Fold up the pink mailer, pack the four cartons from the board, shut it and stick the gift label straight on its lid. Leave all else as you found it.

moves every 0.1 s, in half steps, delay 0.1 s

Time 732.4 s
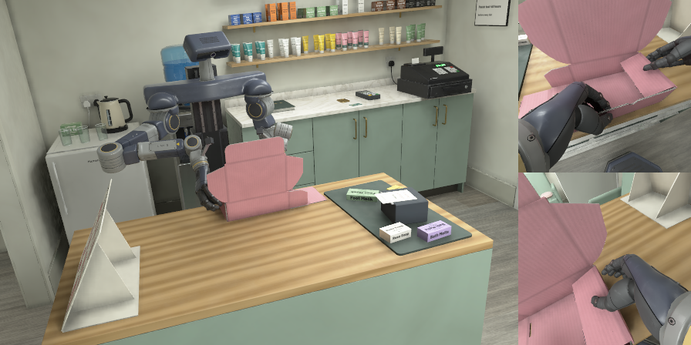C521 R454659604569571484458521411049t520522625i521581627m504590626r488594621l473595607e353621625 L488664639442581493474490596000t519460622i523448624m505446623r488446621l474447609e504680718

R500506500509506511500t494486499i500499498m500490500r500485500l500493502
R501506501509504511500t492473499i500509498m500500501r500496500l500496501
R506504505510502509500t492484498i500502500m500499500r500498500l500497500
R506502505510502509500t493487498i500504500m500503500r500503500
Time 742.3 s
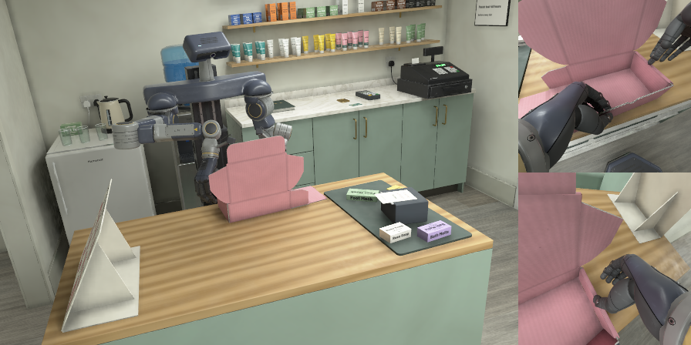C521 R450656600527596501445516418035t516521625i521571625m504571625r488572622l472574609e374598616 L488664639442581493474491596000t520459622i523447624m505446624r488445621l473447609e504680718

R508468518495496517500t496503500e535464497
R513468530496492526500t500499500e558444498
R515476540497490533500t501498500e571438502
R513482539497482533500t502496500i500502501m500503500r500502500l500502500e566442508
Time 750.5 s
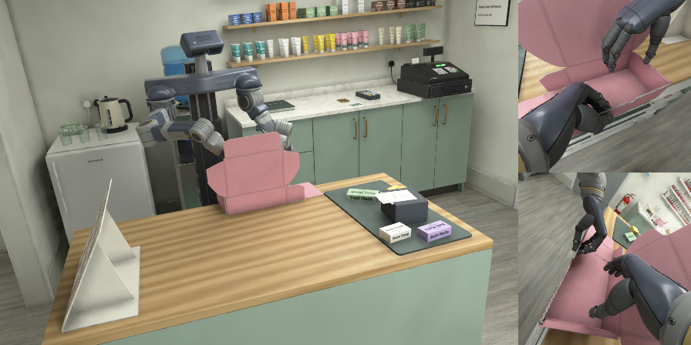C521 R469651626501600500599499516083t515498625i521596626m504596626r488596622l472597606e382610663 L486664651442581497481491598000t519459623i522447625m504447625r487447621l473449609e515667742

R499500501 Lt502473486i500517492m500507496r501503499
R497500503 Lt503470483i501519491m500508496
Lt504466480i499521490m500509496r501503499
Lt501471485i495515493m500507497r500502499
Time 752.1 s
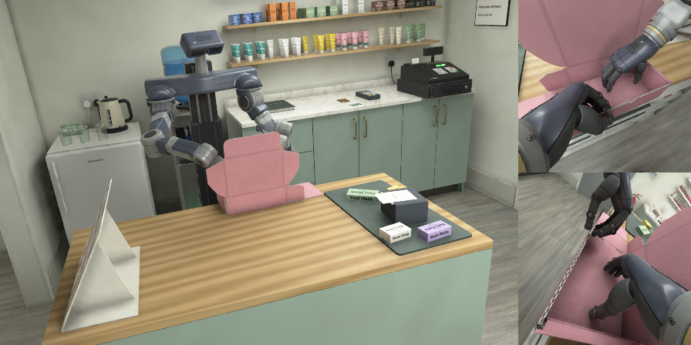C521 R470673625502600500598498521084t515496625i521596626m504595625r488596622l472597606e384621665 L487664651442581497481490598003t520462623i523444625m504445624r488445621l473447609e515667742

R494524500501500501500t501510501i500496500m500498500 Lt497508501i498491500m500491501r500490500l500487500
Rt501515502i500494501 Lt497506501
Rt501514502 L500476497t498508500i498492500m500492500r500492500l500490500
Rt501512501i500497501 L500436500t498515500i499486500m500486500r500488501l500485500
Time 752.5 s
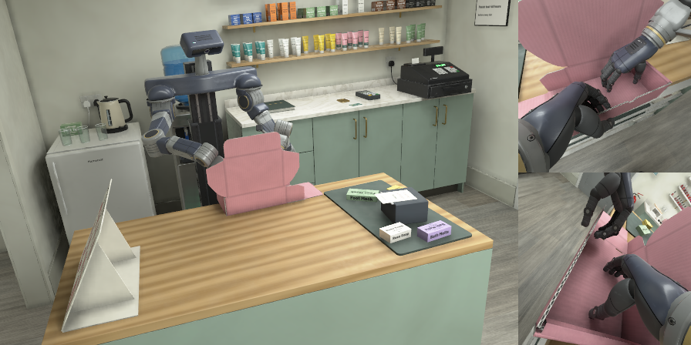C521 R470673625501600500598499520084t515496624i521594626m504595624r488596622l472597606e385621665 L487664651442581497481491598021t517471624i522435625m504435625r488434621l473434609e515667742

Rt501510501i500497500 L516420501499500499500m500487500r500487500l500486500
Rt501514501i500495500m500497501 L544438499496500496500r500491500
Rt501513501 L571466499494498495500
Rt500511501i500497500 L589490500494498492500e529486516
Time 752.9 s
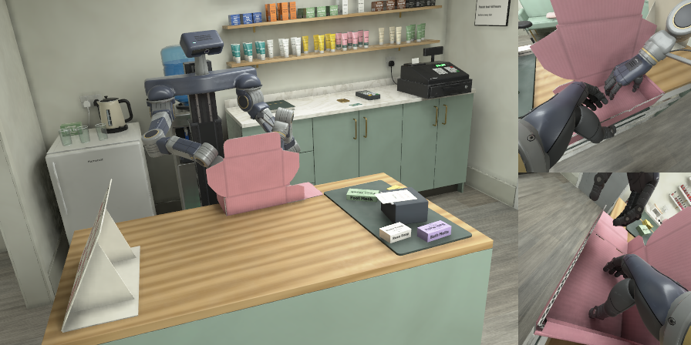C521 R469673625501600500598499521083t515497624i521594626m504596625r488596622l472597606e385621665 L491650651443582495481493598048t515485624i521421625m504421625r488421621l473418609e521660736

Rt500508501i500499500m500498501 L596504501492498490500e525490523
Rt500506501i500501500 L599510501491498489500e521494522
Rt500505501m500499501 L598510499491498489500e518494519
R496524502t500504501i500502500 L598510496492498490500e519492515
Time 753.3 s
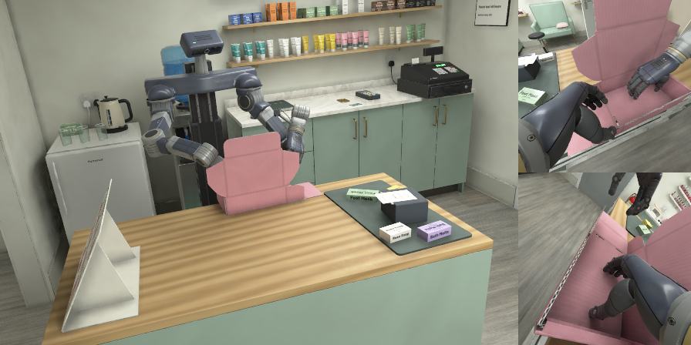C521 R469673625501600500598499521083t515497624i521592626m504596625r488596622l472597606e385621665 L512650652449585490479500598050t515486624i521421625m504420625r488420621l473418609e526658740

L588516483494498489500e517486505
Ri500502500 L574526459495498488500
Rt500504501 L555534439498498487500
L534540423499498489500
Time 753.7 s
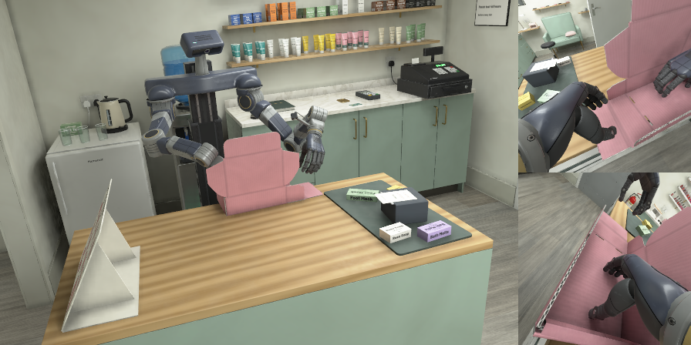C521 R470673625502600499598499520084t515496624i521594626m504595625r488596622l472597606e385621665 L532654647456589485479506597050t515486624i521421625m504420625r488420621l473418609e530655741

Rt500507501i500499500 L514542416501498490500
Rt500511501i500497501m500499501 L497542417502498489500
Rt500512501i500496501 L467534435501498490500
Ri500497500 L427522464
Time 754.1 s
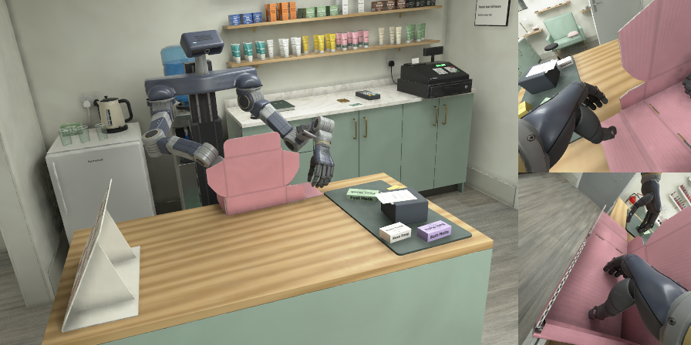C521 R470673625501600500598499520084t515496624i521594626m504595625r488596622l472597606e385621665 L537663630463592486478506597050t515486624i521421625m504420625r488420621l473418609e530649731

Rt500511501 L426510487e482520500
Rt500510501i500498500 L460502496
Rt500507501m500499500
Rt500506501i500501500
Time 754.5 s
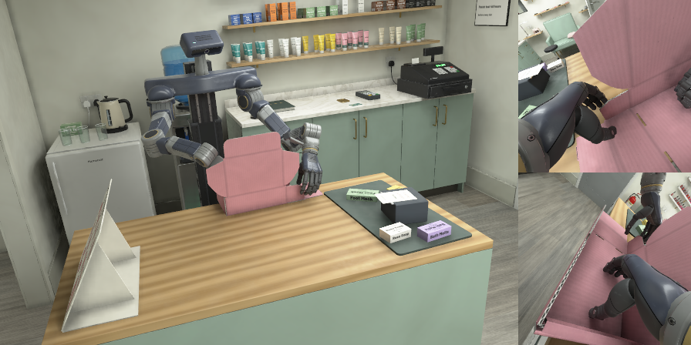C521 R469673625501600500598499520083t515497624i521593626m504596625r488596622l472597606e385621665 L526666626465593485478507597050t515486624i521421625m504420625r488420621l473418609e526651729

Rt500505501
Rt500504501i500502500
Rm500500501
Rt500503501 L499502499
Rt500503500
Rt500504500 L500502497
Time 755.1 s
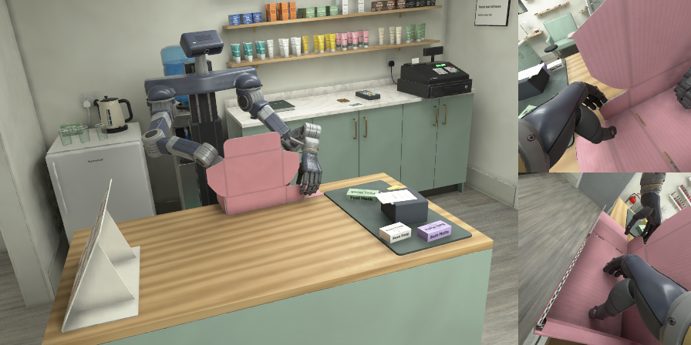C521 R470673625501600500598499520083t515497624i521593626m504596625r488596622l472597606e385621665 L526666625465592485478507597050t515486624i521421625m504420625r488420621l473418609e526651729

Rt500508501i500499500m500499501
hold
Rt500506501i500500499 L496500504
Rt500505501i500501500m500500501 L484498529502494491500
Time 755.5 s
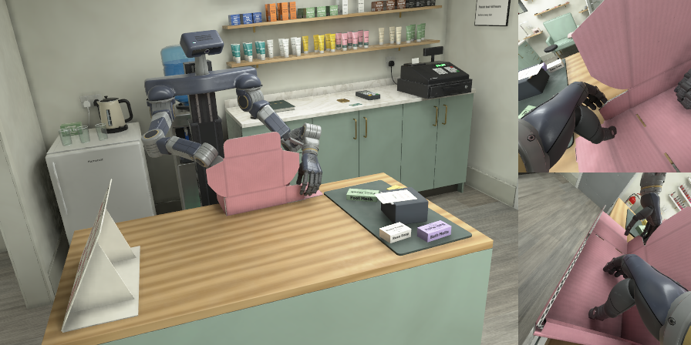C521 R470673625502600500598498520084t515496624i521594626m504595625r488596622l472597606e385621665 L526666625465592485478507597050t515486624i521421625m504420625r488420621l473418609e526651729

Rt500504501 L470496554505486486500
L456496560506480484500
L445498552505478486500
L435498536503478494500
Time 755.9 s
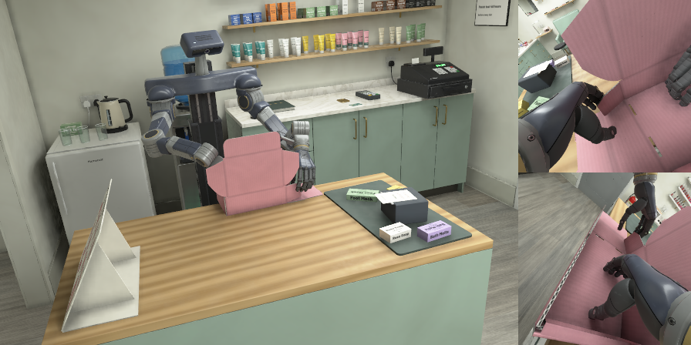C521 R470673625502600500598499520084t515496624i521595626m504595625r488596622l472597606e385621665 L520666635474595485469507595051t515486624i521419625m504420625r488420621l473418609e524658735

Rt500507501i500499500m500500501 L429500519500476503500t500502500i500501500m500498500r500499500l500499500
Rt500508501i500498500 L427502504495476509500e472518499
Rm500499501 L432504492491478513500t500504500i500498500m500496500r500496500l500496500
L448504486489484512500l500497500
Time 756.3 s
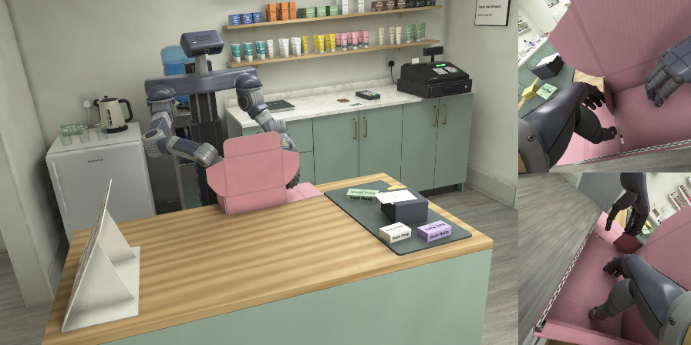C521 R470673625502600500598499520084t515496624i521594626m504595625r488596622l472597606e385621665 L506665639478595479452508587053t515487624i521419625m504419625r488419621l472417609e517663737

Rt500506501m500499501 L464504486491490510500t500504500i500496500m500497500r500496500l500497500
Rt500505501i500501500 L475504489492494506500t500503500i500495500m500497500r500497500
Rm500500501 L481504488492494503500t500503500i500495500m500497500r500497500l500497500
Rt500504501 L482504490493496502500t500504500i500494500m500496500r500496500l500496499
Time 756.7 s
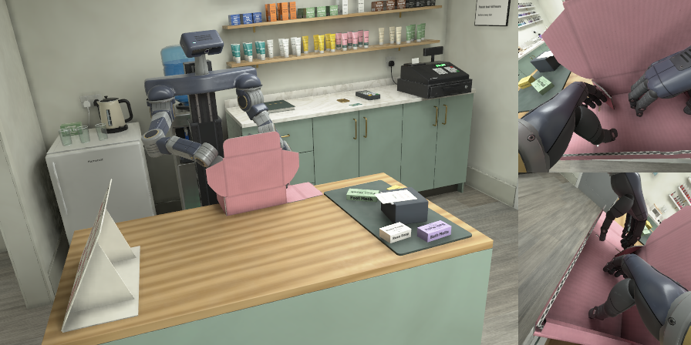C521 R470673625502600500598499520084t515496624i521594626m504595625r488596622l472597606e385621665 L497666636473591470443510582061t515491624i521415625m504415625r487415621l472413609e512666737

L482504490494496503500l501499500
Rt500505501 L484504488494496500500t500505500i501493500m500495500r500496500l500497499
Rt500508501i500498500m500499501 L485504487496496499500m500497500r500497500
Rt500510501 L488504486496496496500t500505500i501493500m500495500r500495500l499494498
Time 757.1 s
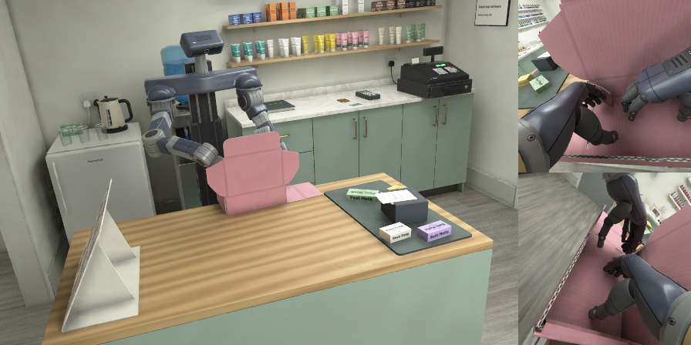C521 R470673625502600499598499520084t515496624i521594626m504595625r488596622l472597606e385621665 L493667634473589464440514579070t515495624i520409625m504411625r487411621l473411609e510667737

Ri500498500 L489502485497496494500i501495500
Rt500509501 L491504483498496493500t500505500i501494500m500495500r500495500l500496498
Rt500507501i500500501 L491498486498496493500
Rt500505501i500501500 L493476502
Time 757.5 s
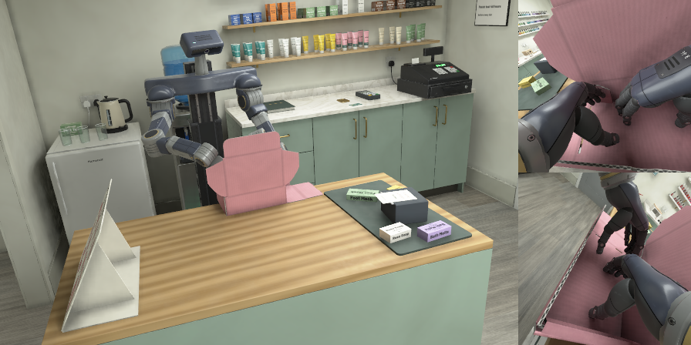C521 R470673625501600499598499520083t515497624i521593626m504596625r488596622l472597606e385621665 L491667630478590461438518577081t515500624i521402625m504406625r487405622l472405607e509667735

Rm500499501 L498450520
Rt500506500m500499500 L507426522i500500499e521476476
Rt500508501i500499500m500499500 L514418521t500495500i500502500m500505500r500504500l500505502e528466469
Rt500507501i500499500 L522440536502510491500t500494500i499512500r500505500
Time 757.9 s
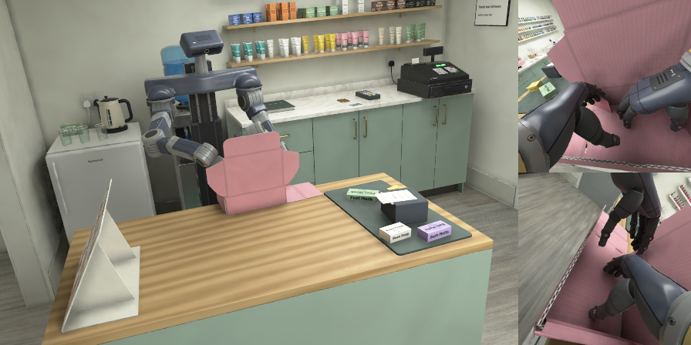C521 R470673625502600500598499520083t515496624i521594626m504596625r488596622l472597606e385621665 L491657633480589460438519576086t515503624i522400625m504404625r487403622l473406607e510664731

Rt500506501i500501500 L528468552503520481500t500494500i499512500m500505500r500505500
Rt500505501 L532486564503524476500t500494500i500505500m500505500r500505500
Rt500504501m500500501 L532494569503524476500t500499500i500499500m500501500r500505500
L532496572504524477500t501489500i500505500m500503500
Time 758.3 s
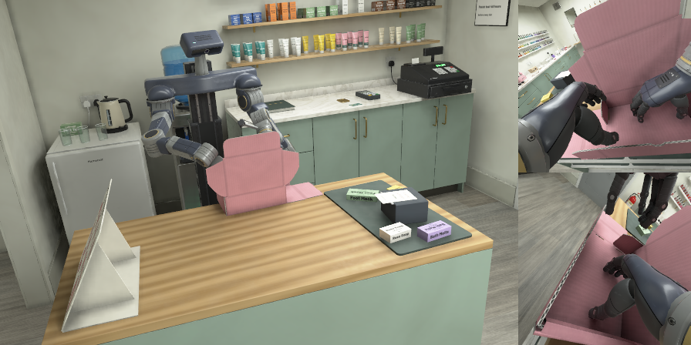C521 R470673625501600500598499520084t515496624i521594626m504596625r488596622l472597606e385621665 L497648644486592464450525583070t515496624i521411625m504410625r487409622l473411609e516663735

Rt500503501 L533496571504524477500t500498500i500504500m500502500
L533496571504524477500t500490500i500505500m500504500
L531498571503524479500t500503500i500499500m500501500e510512558
Rt500506501i500499500m500500501 L526508569503524479500i500499500
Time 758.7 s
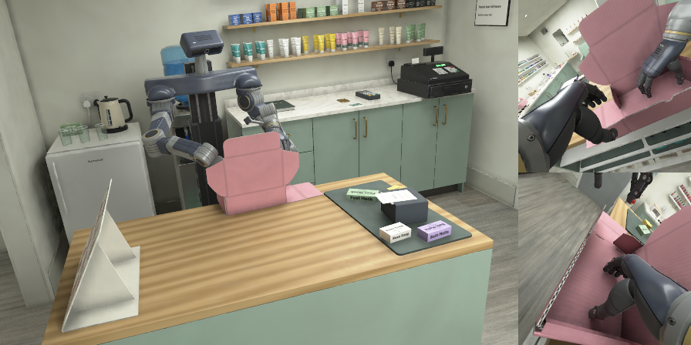C521 R470673625501600500598499520084t515496624i521594626m504595625r488596622l472597606e385621665 L504647660496595468471530591061t515490624i521414625m504413625r487413622l473411609e518667746

Rt500509501i500498500m500499501 L518522567503520481500t500505500
Rt500510501 L502546564
L490568556503504497500
Rt500509501i500499500 L492582533
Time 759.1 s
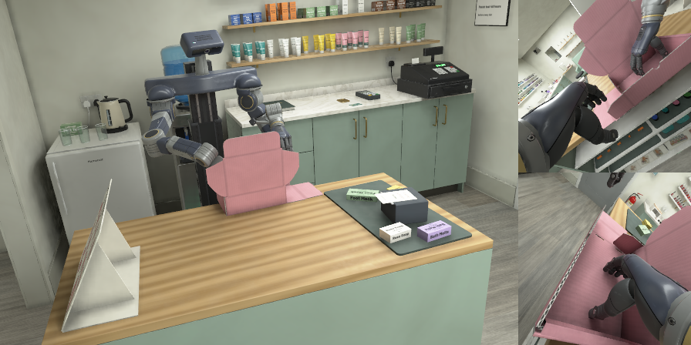C521 R470673625501600500598499520083t515496624i521593626m504595625r488596622l472597606e385621665 L508653675504595469487531594064t515492624i521414625m504413625r487413622l473411609e510674762

Rt500507501 L496584510500500500500
Rt500505501i500501500m500499501 L497556500
Rt500504501
Ri500502500
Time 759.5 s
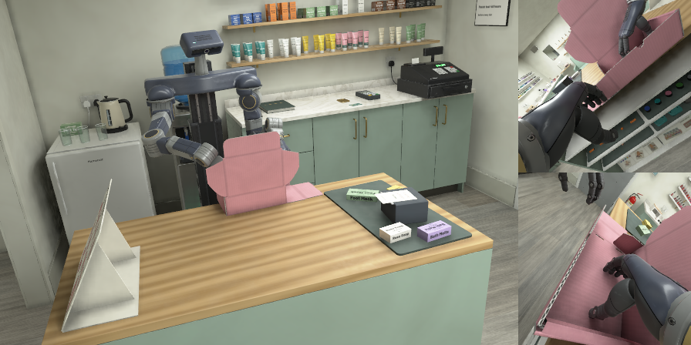C521 R470673625501600500598499520083t515496624i521593626m504596625r488596622l472597606e385621665 L507668680504595469487531594064t515492624i521414625m504413625r487413622l473411609e480680771

Rt500503500
Rt500506501i500499500 L501502496
Rt500508501 L510502468504496501500
Rt500507501 L520504440507492501500t500499500i500501500r500501500l500501500
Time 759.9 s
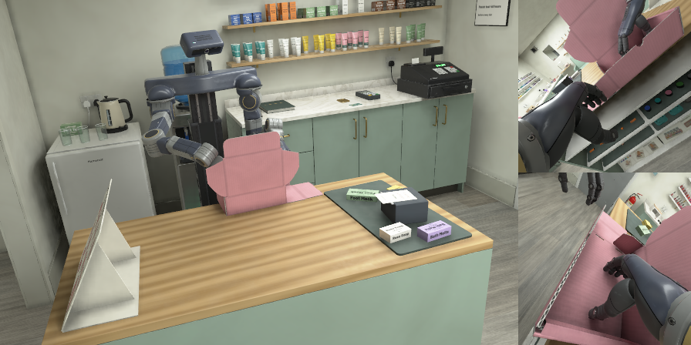C521 R470673625502600499598498520084t515496624i521595626m504595625r488596622l472597606e385621665 L507668679504595469487531594064t515492624i521414625m504413625r487413622l473411609e481680771

Rt500505500 L523502427513488501500m500501500l499499499
Ri500501500 L516496426514482502500m500500501r500502500l500501500
Rt500504501 L496492427514476505500t500494500i500503500m500501500l500501500
Rt500504501i500502500m500500501 L472492432514472505500t500488500i500505500m500503500e562452402
